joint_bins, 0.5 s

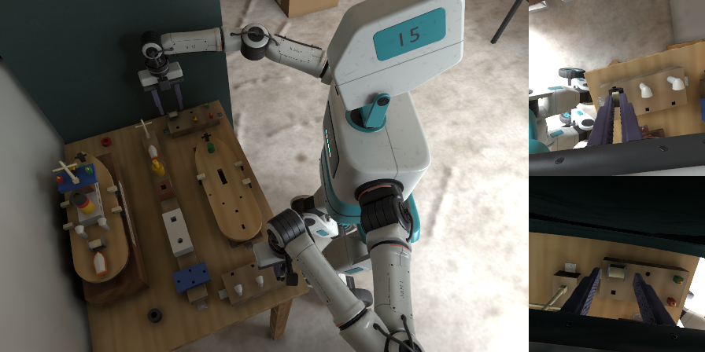R joints 104 20 -112 31 -68 93 -101, 639 -297 83, 0 0 -100, -94 -35 0, 58. L joints 137 77 -116 135 -68 98 -19, 291 302 100, 0 0 -100, 97 25 0, 11. Torso joints 229. Base. Camera 346 599 1011, -2 -54 -84, -100 4 0

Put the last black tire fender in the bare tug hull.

128 128 128 128 128 128 128 115 113 63 137 95 141 102 74 0 127 128 128 128
